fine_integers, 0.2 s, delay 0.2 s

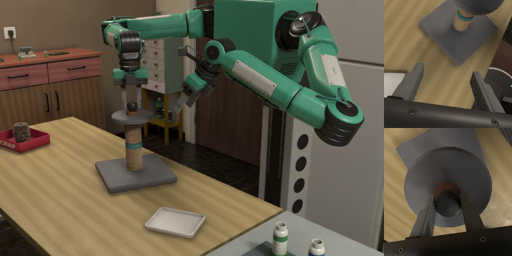R 541 -90 259, -1 0 -100, -89 46 1, 35. L 480 133 297, 24 -50 -83, -90 -44 1, 67. Base. Camera 1204 1216 659, -54 -78 -32, -82 57 0
54105,-9032,25879,16277,-26734,-123,3482,48043,13307,29698,23284,-14409,7051,6723,0,0,0

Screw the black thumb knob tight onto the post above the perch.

54083,-9004,25896,14610,-27668,-134,2849,48033,13292,29704,23295,-14420,7043,6723,4,-11,-2
